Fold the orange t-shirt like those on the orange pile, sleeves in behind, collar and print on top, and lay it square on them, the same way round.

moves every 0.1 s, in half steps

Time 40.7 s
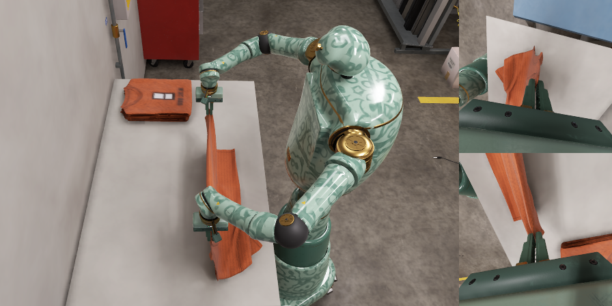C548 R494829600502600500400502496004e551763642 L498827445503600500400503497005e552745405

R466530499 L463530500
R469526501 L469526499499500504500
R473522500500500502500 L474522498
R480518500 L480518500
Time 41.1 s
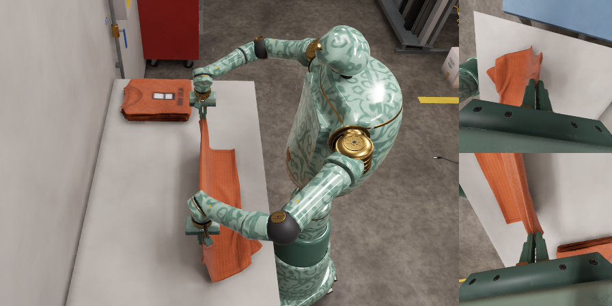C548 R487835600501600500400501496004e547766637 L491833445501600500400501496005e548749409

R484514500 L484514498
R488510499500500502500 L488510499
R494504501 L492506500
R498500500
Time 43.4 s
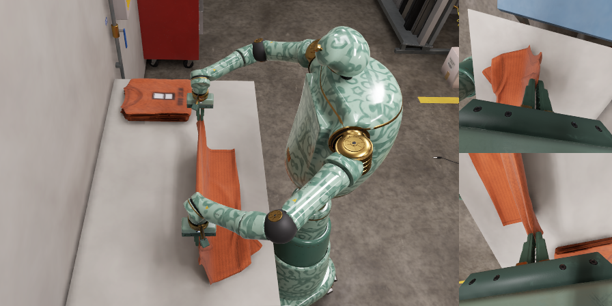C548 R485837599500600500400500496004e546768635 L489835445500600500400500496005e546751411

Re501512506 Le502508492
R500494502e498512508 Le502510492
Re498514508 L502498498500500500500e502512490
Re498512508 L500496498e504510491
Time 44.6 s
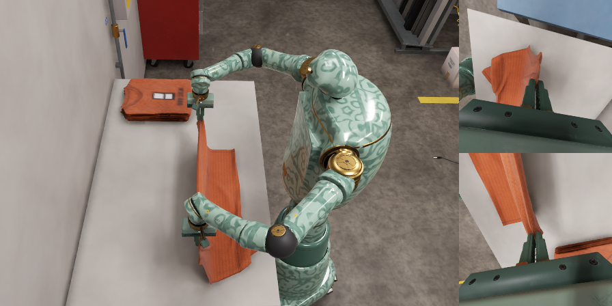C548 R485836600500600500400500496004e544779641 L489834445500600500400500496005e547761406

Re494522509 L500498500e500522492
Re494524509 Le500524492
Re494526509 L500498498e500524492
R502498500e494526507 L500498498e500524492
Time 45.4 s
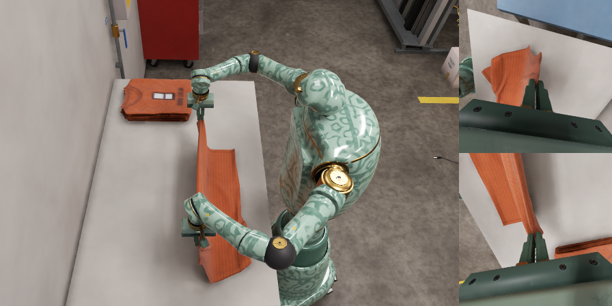C548 R485836600500600500400500496004e542789644 L489834445500600500400500496005e547771402

Re492524507 Le497524495
Re490524506 Le497524495
Re491526504 Le497526495
R502500498e491522504 Le497524495
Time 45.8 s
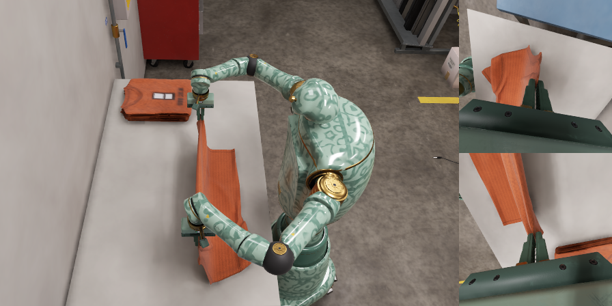C548 R485836600500600500400500496004e540794645 L489834445500600500400500496005e547776401

Re491522504 Le497524495
Re491524504 L500500498e497524497
Re491522504 L500500500e497522497
Re491518502 Le497518497
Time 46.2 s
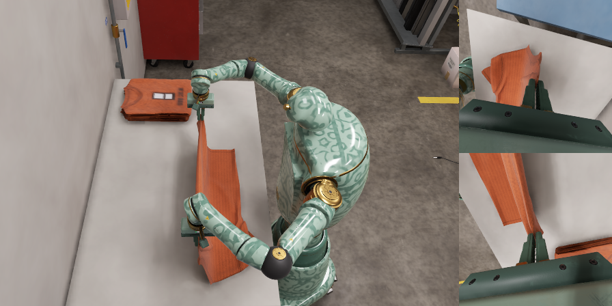C548 R485836599500600500400500496004e538799646 L489834445500600500400500496005e546781400

Re493514503 Le496516499
R500500500e495512503 L500500498e496514499
Re496512501 Le498512500
Re496510501 Le498510500
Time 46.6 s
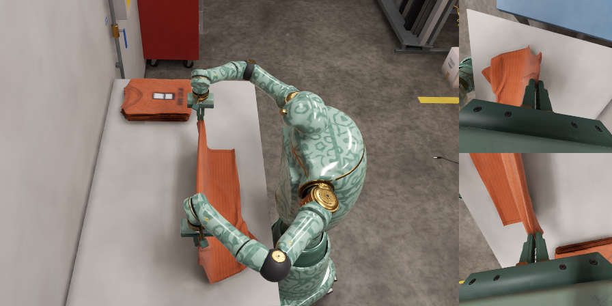C548 R485836599500600500400500496004e536802646 L489834445500600500400500496005e546784400

R502500500
Re498506502 Le498506500
L500500500
hold
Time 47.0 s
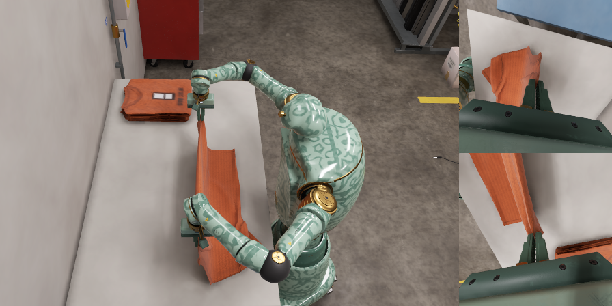C548 R485836599501600500400501496004e536803646 L489835445500600500400500496005e545785400

hold
hold
hold
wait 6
R500500500
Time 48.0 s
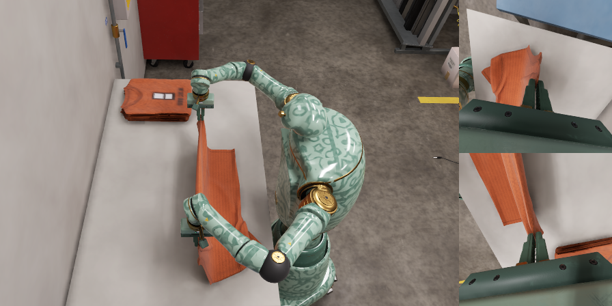C548 R485837599501600500400501496004e536803646 L489835445500600500400500496005e545785400

R496504501 L498502500
R492508500502500502500 L492506500
R488512499 L486512499500500502500
R484514500 L484516498
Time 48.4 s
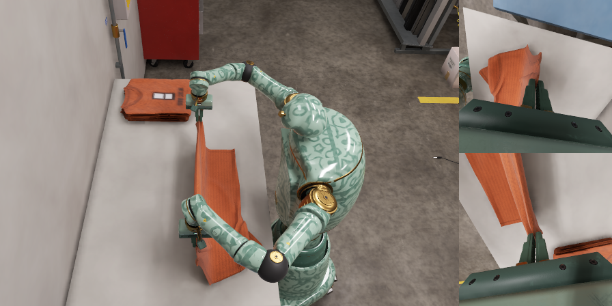C548 R483839599500600500400500496004e535803646 L487837445500600500400500496005e544786400

R480518500 L480518500
R475522501500500502500 L476522499
R471526500 L472526498500500502500
R467528499499500504500 L470530497
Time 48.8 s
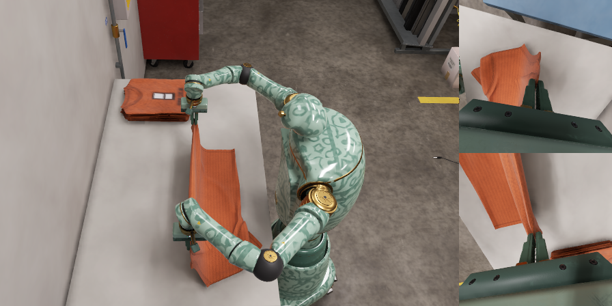C548 R477844599499600500400499496004e533806643 L481842444499600500400499496005e541789402

R467530499 L469530499499500504500
R465530500501500504500 L467530499
R465532500 L467530499
R467532499 L467532499499500504500
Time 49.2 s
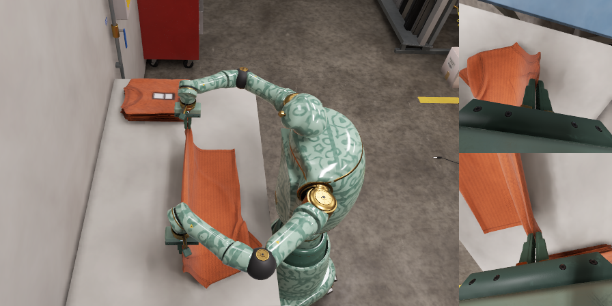C548 R470851599498600500400498496004e529809640 L474848444498600500400498496005e537792405

R467530499499500504500 L469532499
R467530499 L470532497
R467530501 L469532499501500504500
R467532501502500502500 L467532499
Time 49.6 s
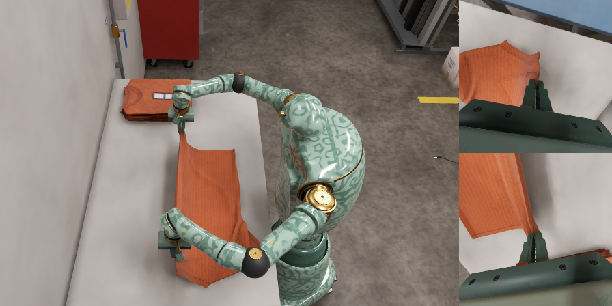C548 R462858599496600500400496496004e526812636 L467856444496600500400496496005e533797409

R469532499501500504500 L468532497
R469530499 L469530499499500504500
R469530501501500504500 L469532499
R467532499501500506500 L470532497499500504500
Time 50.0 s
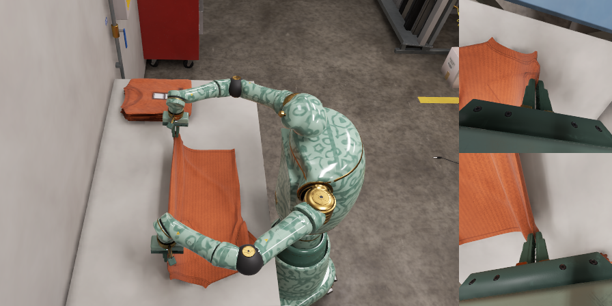C548 R456865599494600500400494496004e523815632 L460863444495600500400495496005e529801413

R467532499 L469532499499500506500
R467532499499500506500 L469532499498500508500
R469532499501500506500 L469532499501500506500
R469532499501500506500 L470534497501500506500
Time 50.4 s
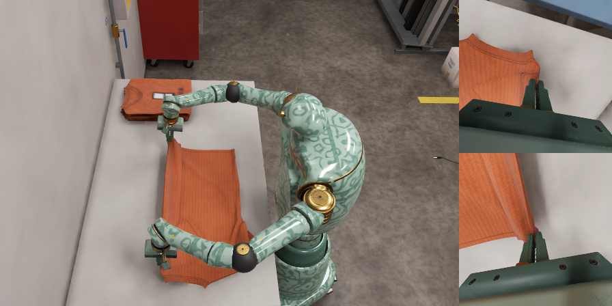C548 R449872598491600500400491496004e521818627 L453870443491600500400491496005e526805417

R467532499501500506500 L470534497499500506500
R469534499500500508500 L469532499499500506500
R469534499 L469532499501500506500
R469534499499500506500 L469534499500500508500
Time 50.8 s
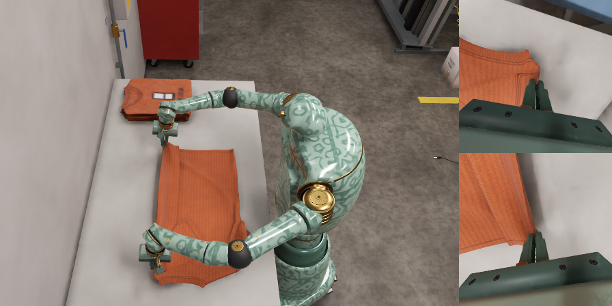C548 R442879598487599500401487496004e518822621 L447877443488599500401488497005e523810423

R469532499501500506500 L472534498
R471530500501500506500 L472532498499500506500
R473528500501500506500 L473528500499500506500
R476526499 L478526499
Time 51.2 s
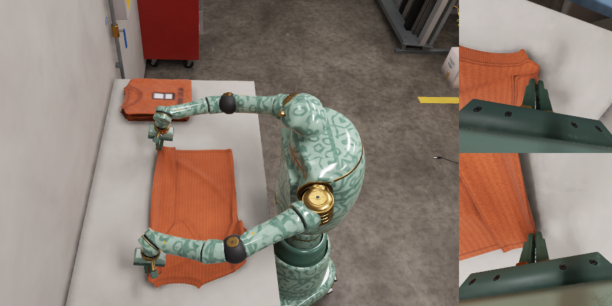C548 R436886598484599500401484496004e515824614 L441884443485599499401485497005e520815430

R480524500 L480522500499500504500
R482518500 L482518500
R488514499499500504500 L488514499
R492510500 L492510500500498502500
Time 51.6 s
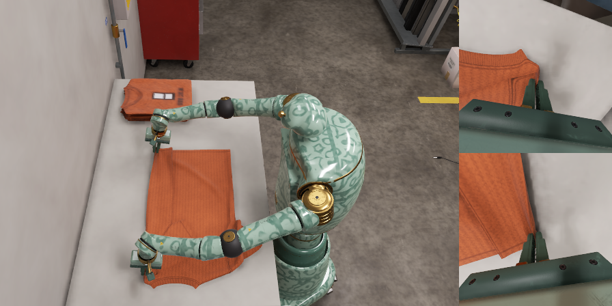C548 R432890598482598499402482496004e513825608 L438888443484599499401484497005e517818436

L496506499
R498500500 L498502498500500502500
hold
hold
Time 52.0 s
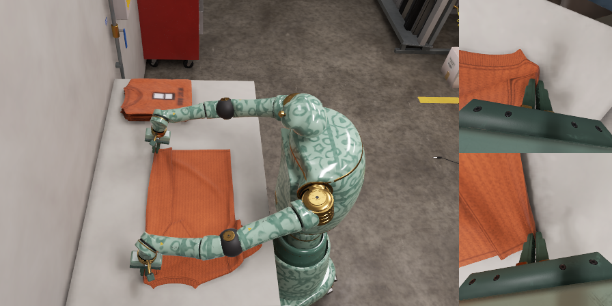C548 R432891598482598499402482496004e512825607 L437889443483598499402483496005e517819438

hold
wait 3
R502500500500500500526 L500498500500500500525
hold
hold
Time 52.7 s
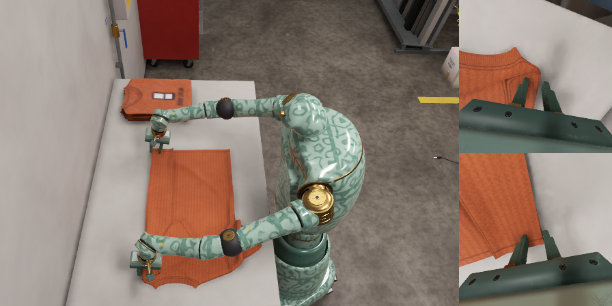C548 R432891598482598499402482496030e513825607 L437889443483599499402483496027e517819438

R500498500
hold
L502500500
hold
hold
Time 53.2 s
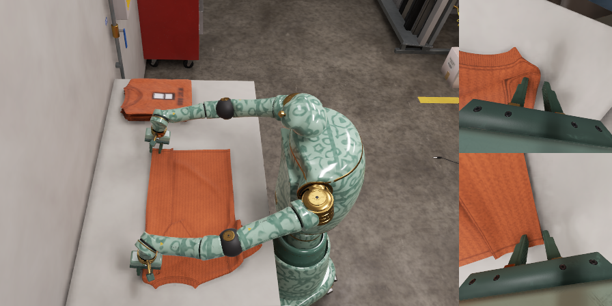C548 R432891598482598499402482496030e512825607 L437889443483598499402483496030e517819438

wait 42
L500498500
R500494500 L500494500
R500488500 L500490500
R500484500 L500486500
R502482500 L498482500
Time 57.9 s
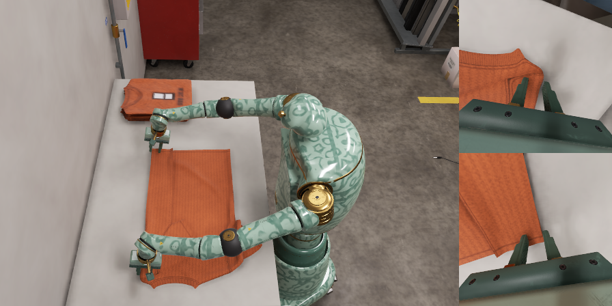C548 R431889598482598499402482496030e512824607 L437887443483599499402483496030e517818437

R502480500502500502500 L498478500500500502500
R500478500 L500476500
R500476500 L500476500
R502474500 L500476500
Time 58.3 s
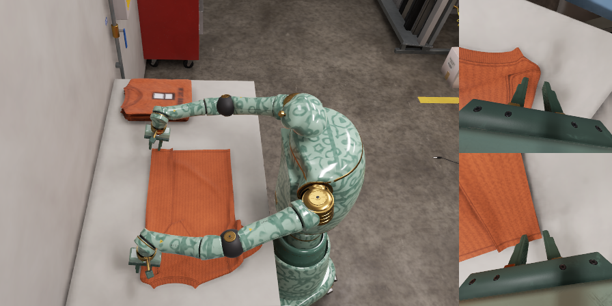C548 R431885598481598500402481496030e513822609 L436883443482598499402482496030e517816435

R506474501 L503474503e501480486
R516474502500500498500 L515472505
R536472502499500496500 L538472513501500496500
R558472505499500494510 L561472520502500492510
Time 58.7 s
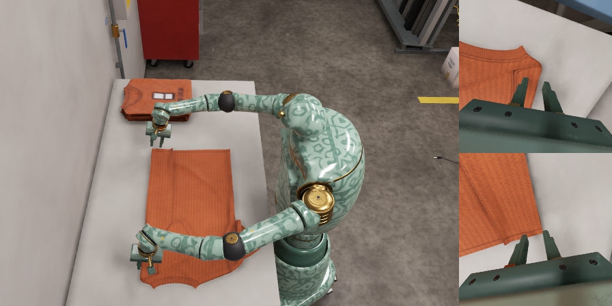C548 R435879598482598500402482496030e515821616 L440877444483598499402483496030e519811429

R576476509500500492500 L581474524500500492500
R582482508500500492500 L588480528500500492500
R578490507500500492500 L586488529502500492500
R572496506 L580496528502500492500e527482463
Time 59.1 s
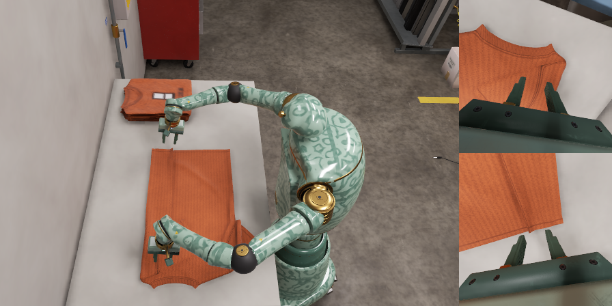C548 R451875599487599500401487496040e523820630 L457873450487599499401487496040e527807416

R569500505499500494500 L576500527500500492500
R571502505499500494500 L576500529
R569502505499500494500 L577500529501500494500
R569502503499500494500 L577500531502500492500
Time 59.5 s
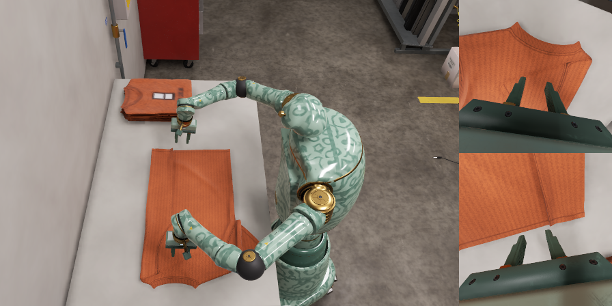C548 R465875601490600500401490496040e532820639 L472873456490600499401490496040e531805410

R567504503499500494500 L575500533
R569506505499500494500 L575502533499500494500
R567504504499500494500 L577504533499500494500
R567506504499500494500e538502525 L578506536501500494500
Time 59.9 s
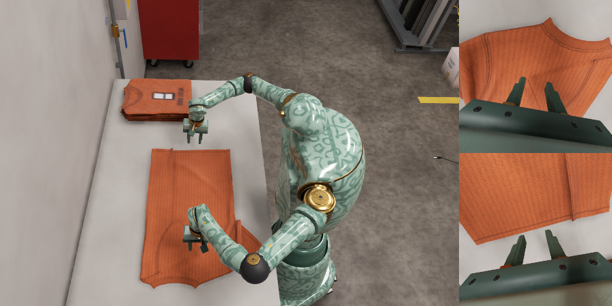C548 R479876602494600500400494496040e540819646 L488874463494600499400494496040e534804407

R567508503501500494500 L578508536501500494500
R567510503501500494500 L576508535499500494500
R561510503 L572508534499502494500
R554510504499500496500 L564508533501502494500
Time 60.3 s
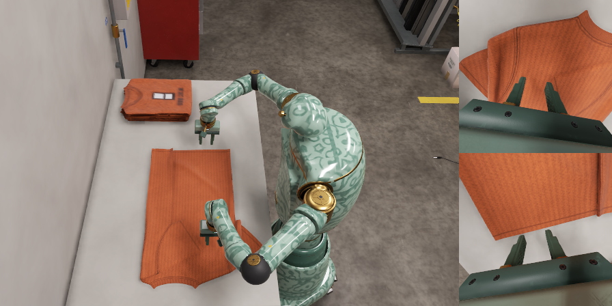C548 R493878602497600501400497496040e548819651 L504876471497600499400497496040e534804407

R547510502499500496500 L555508529
R539508500 L546508524501500496500
R531506501501500496500 L535506518
R520504500 L526504512
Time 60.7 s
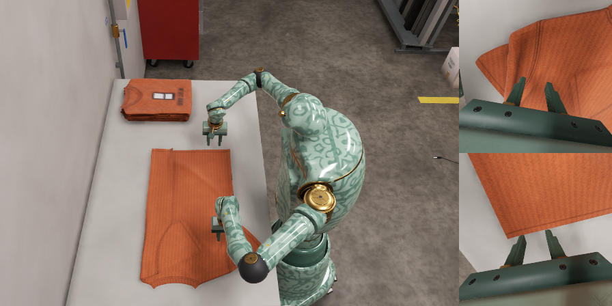C548 R501880602499600500400499496040e552818654 L513878475499600500400499496040e533805409

R510502500
L503500503
L500500500
hold
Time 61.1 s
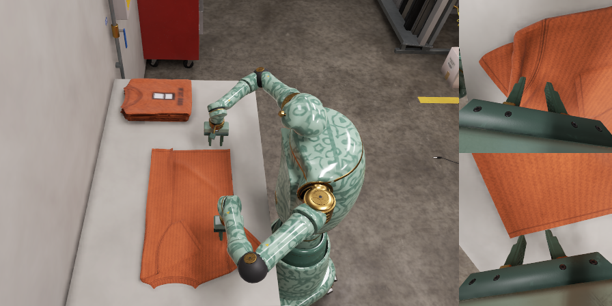C548 R503880603500600501400500496040e553818654 L515878477500600500400500497040e533806409

R502496500 L500496500
R502484500e504486501 L500482500e502482502
R500466500e504470499 L502466500e508464502
R500450500500500502500e505456497 L502452500e512454503
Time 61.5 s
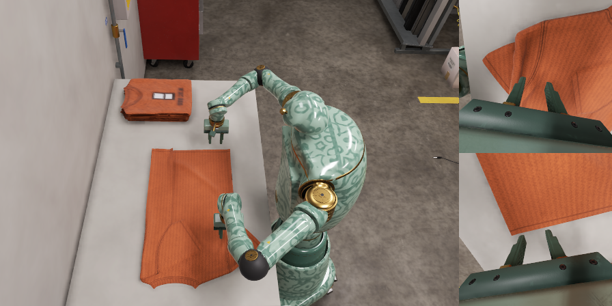C548 R503875603500600501400500496040e553815654 L515873477500600500400500496040e533802409

R502446498e505452497 L502448500e512454503
R500450500e503454497 L500450500e512456503
R500460500e503458497 L500460500e512462503
R502476500e501464494 L500476500e509472504
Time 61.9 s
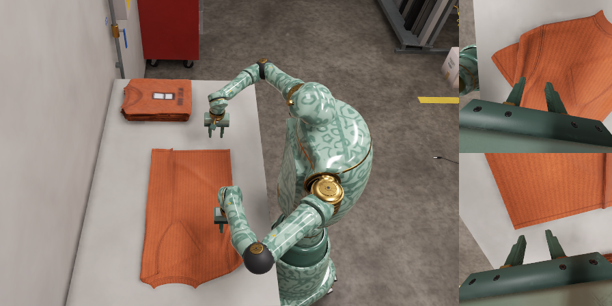C548 R503866603499600500400499496040e554805653 L515864477500600500400500496040e536792410

R502492500500500498500 Le505490503
hold
hold
hold
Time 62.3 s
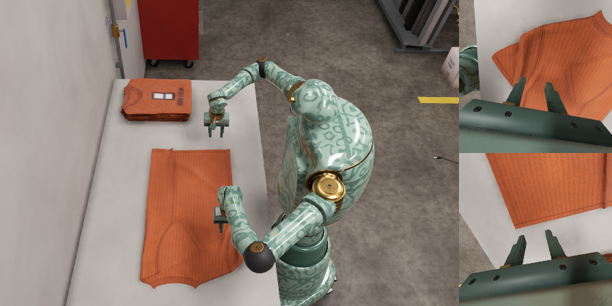C548 R503866603500600501400500496040e554803653 L515863477500600500400500497040e536791410

hold
R509500498 L512500503
R515506497 L523502507
R523514499 L535506510
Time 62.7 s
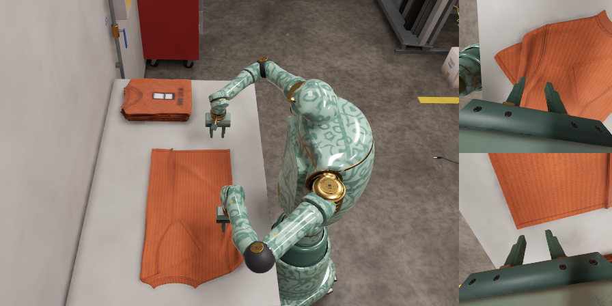C548 R505866602500600501400500496040e555803653 L518864478500600500400500496040e536792410

R527518500 L544510514
R531522499 L548516515
R529526498 L548520515
R529528498498502500500 L546522514
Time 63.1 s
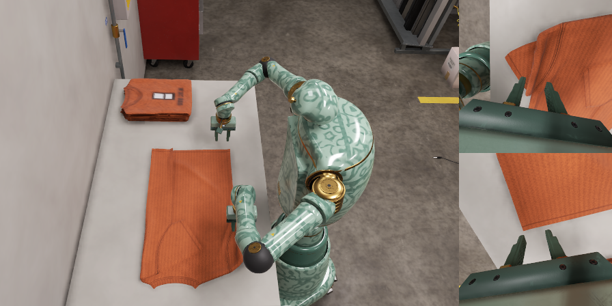C548 R511872602500600500400500496040e558803654 L528868481500600500400500497040e536794411

R527528498 L544526514
R523528497 L540528513
R521530498 L537530510
R519532498 L533530509500498498500
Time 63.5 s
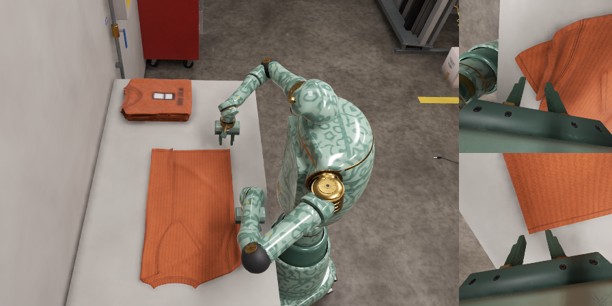C548 R515877602500600500400500497040e561805655 L535873483500600500400500497040e535800414

R516532500 L529532508
R516534500 L527536508
R513536499 L525540508
R509536498 L520540504
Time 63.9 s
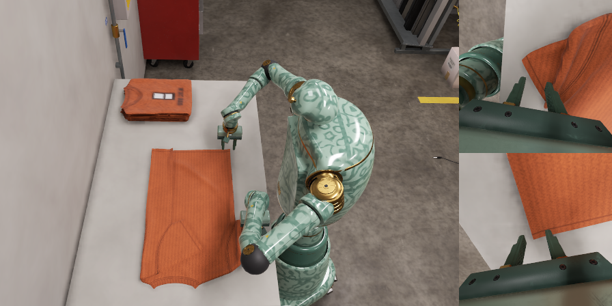C548 R519886602500600500400500497040e562807655 L541882485501600500400501496040e535806416

R504532499 L512540503
R502524500 L504532501
R500518500 L502524500
L502512500
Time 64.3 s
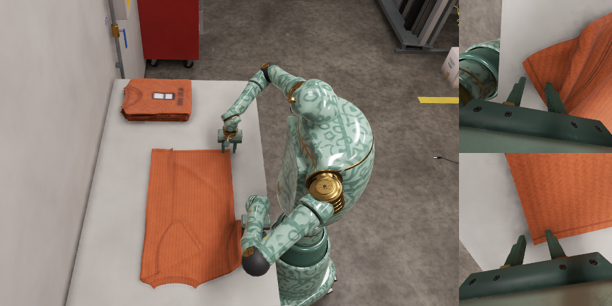C548 R519891601500600500400500497040e562810654 L542889485501600500400501496040e536811417

R500502500
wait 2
R502500500 L500500498
R502502500 L500502498
R500504500 L500504500
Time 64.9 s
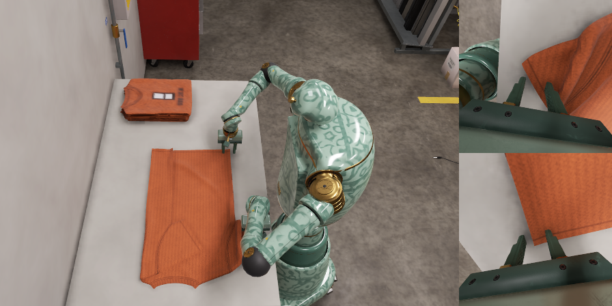C548 R519891602500600500400500497040e562810654 L542889485500600500400500496040e536812417

R500504500 L500504500
R500504500 L502504500
R500504500 L502504500
R500506498 L502504500
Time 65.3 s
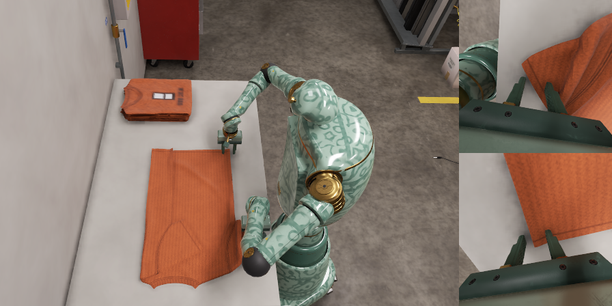C548 R519892602500600500400500497040e562811654 L542890485500600500400500496040e536812417

L500504500
R502506500 L500504500
R502506500 L500504500
R502504500500500500500 L500504500
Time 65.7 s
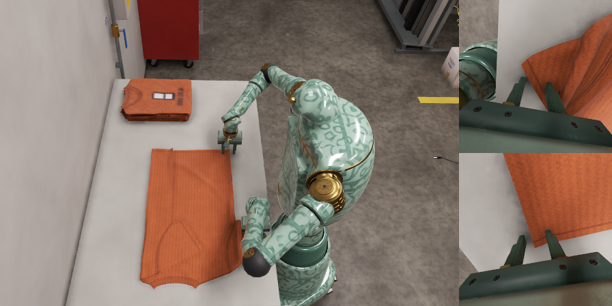C548 R519893601500600500400500497040e562811653 L542891485500600500400500496040e536813417

L500504500
L500504500
hold
hold
R502504500500500498495 L500504500500500500493
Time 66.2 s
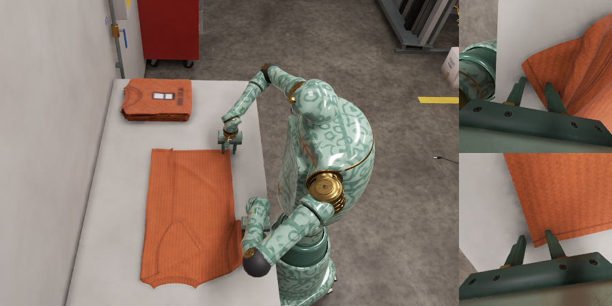C548 R519893601499600500400499497040e562811654 L542892485500600500400500496039e537813417

hold
hold
hold
R502504500500500500495 L502504500500500498496
hold
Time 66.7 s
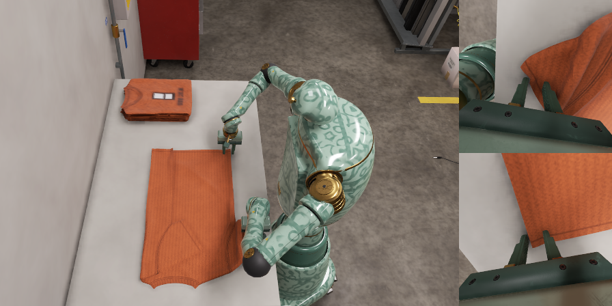C548 R519893601499600500400499497031e562811654 L542892485499600500400499496029e537813417

hold
hold
R504506501498500498494 L502502498500500498494
hold
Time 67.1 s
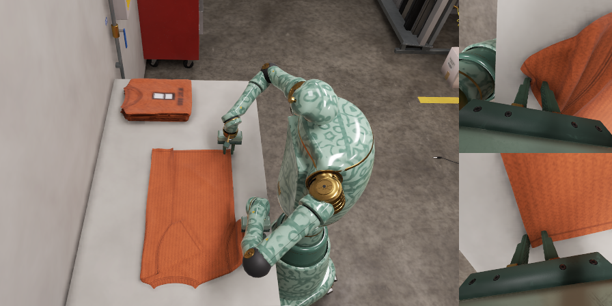C548 R519893601499600499400499497025e562811654 L542892485500600500400500496023e537813417

L502504500
R504504501 L502504500
R504504501500500498492 L502504500500500500495
hold
R502506500500500498503
